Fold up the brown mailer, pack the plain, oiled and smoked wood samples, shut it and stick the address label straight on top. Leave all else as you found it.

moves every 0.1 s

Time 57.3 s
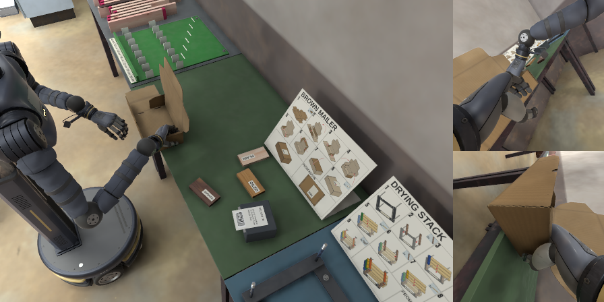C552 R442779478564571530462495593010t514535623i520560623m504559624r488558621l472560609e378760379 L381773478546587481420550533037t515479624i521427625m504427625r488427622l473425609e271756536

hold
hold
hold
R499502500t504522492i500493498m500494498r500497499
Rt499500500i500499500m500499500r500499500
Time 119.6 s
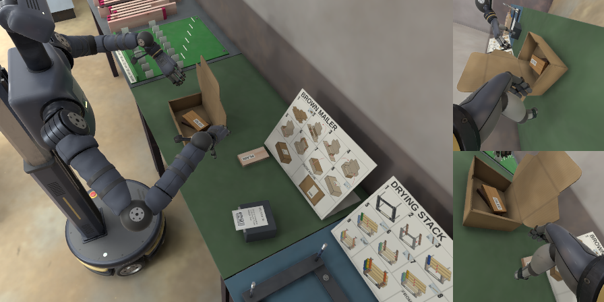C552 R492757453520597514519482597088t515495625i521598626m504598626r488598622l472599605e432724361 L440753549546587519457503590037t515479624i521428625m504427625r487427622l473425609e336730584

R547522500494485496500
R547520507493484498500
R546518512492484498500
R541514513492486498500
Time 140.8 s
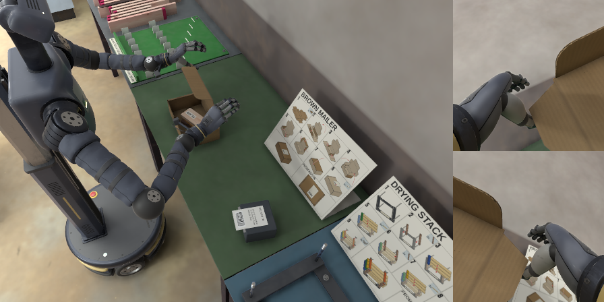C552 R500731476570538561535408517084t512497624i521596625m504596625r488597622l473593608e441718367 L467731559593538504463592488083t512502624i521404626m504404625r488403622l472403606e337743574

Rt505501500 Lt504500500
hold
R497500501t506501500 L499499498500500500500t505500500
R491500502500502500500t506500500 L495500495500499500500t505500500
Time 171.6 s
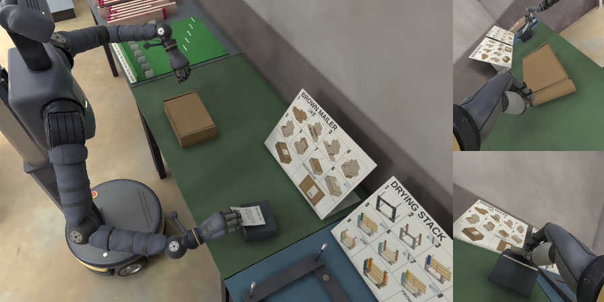C552 R505757377575548546549413510000t515541624i521553625m504556625r488557621l473553609e381752361 L443753549508599488445514582000t514456623i522447626m504450625r488449622l473447609e352719588

R491476499l499499500
R488473498
R484472500
R482472506
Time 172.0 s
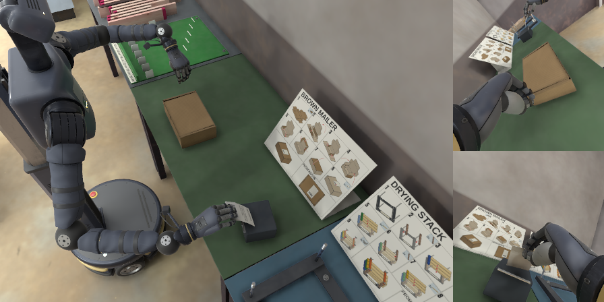C552 R501747376575548545549413509000t515541624i521553625m504556625r488557621l472553609e374747354 L443753549508599488445514582000t514456623i522447626m504450625r488449622l473447609e352719588

R483474515504498500500
R486477524510494501500
R489481534513491501500
R491485543512490501500
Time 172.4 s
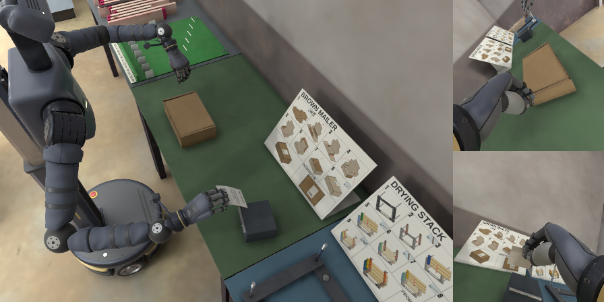C552 R493735387571543557550413503000t515541624i521553625m504556625r488557621l472552609e370743351 L443753549508599488445514582000t514456623i522447626m504450625r488449622l473447609e352719588

R492488548510491502500
R492490550509493502500
R491493550507494501500e506511510
R489495551505495501500
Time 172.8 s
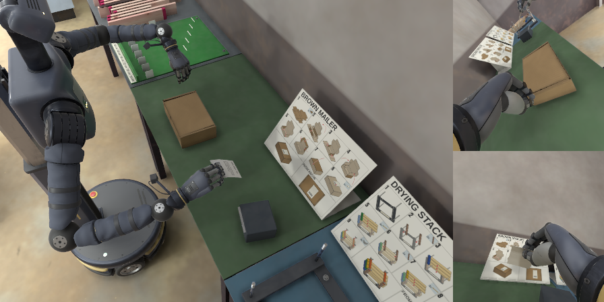C552 R489730409562536570552415497000t515541624i521553625m504556625r488557621l472552609e373746354 L443753549508599488445514582000t514456623i522447626m504450625r488449622l473447609e352719588

R488498551504496500500
R488500551502497500500
R487502550500498500500
R485504550499499499500
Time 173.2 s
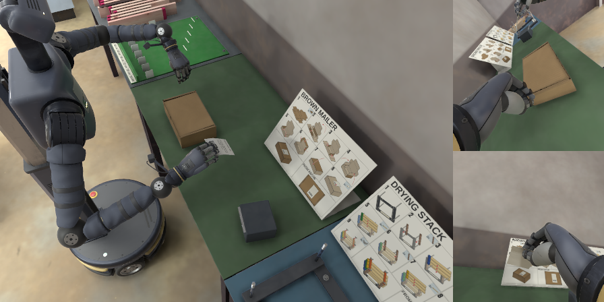C552 R483730432559533574553415497000t515541624i521553625m504556625r488557621l472552609e376750358 L443753549508599488445514582000t514456623i522447626m504450625r488449622l473447609e352719588

R484505550498500498500
R483505550496500497500
R482506550495500497500
R482507549494501497500e508513521
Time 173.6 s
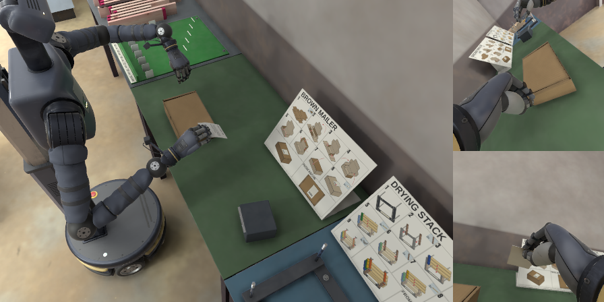C552 R475732455561535572549413501000t515541624i521553625m504556625r488557621l472552609e378757368 L443753549508599488445514582000t514456623i522447626m504450625r488449622l473447609e352719588

R481508549494502497500e508513523
R480508549494502497500e506513527
R479506549493501497500e505513530
R479506549493500497500e504512532
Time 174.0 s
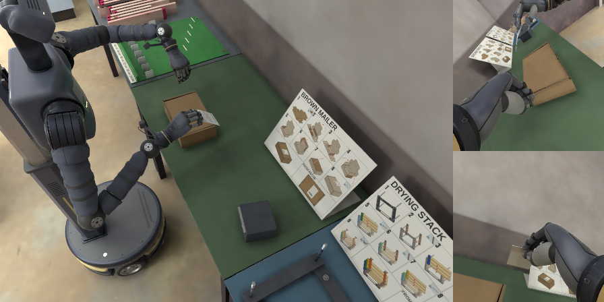C552 R466736477565538566545411508000t515541624i521553625m504556625r488557621l472552609e380763380 L443753549508599488445514582000t514456623i522447626m504450625r488449622l473447609e352719588

R479506548494500498500t500503499i500497499e504511533
R478505548495500499500t500502500i500498500e504509534
R478504549495499499500e511507531
R479503549495498500500t500502499i500498499e523503527
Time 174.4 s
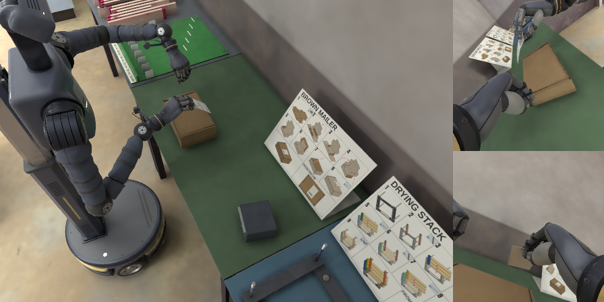C552 R457738498566542562543411515000t515541624i521553625m504556625r488557621l472552609e383768396 L443753549508599488445514582000t514456623i522447626m504450625r488449622l473447609e352719588

R484502537496498501500t500504499i500496499m500498500l500499500e525501518
R493501516t500505499e513500507 L500500500
Rt500504499e504500500
hold
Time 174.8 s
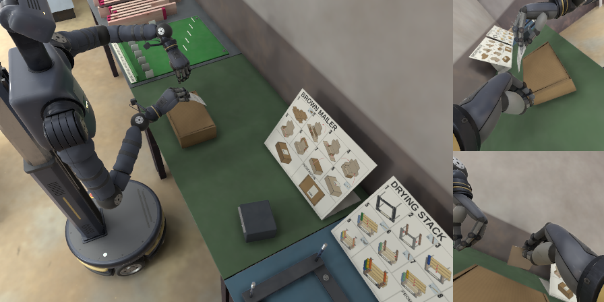C552 R452739508565545562543412519000t515541624i521553626m504556625r488557621l472552609e389768401 L443753550508599488445514582000t514456623i522447626m504450625r488449622l473447609e352719588

R500500499
R497505500e498500497 L504501494
R491514500500502500500e494500495 L511503483
R489519500e492500495 L516504474
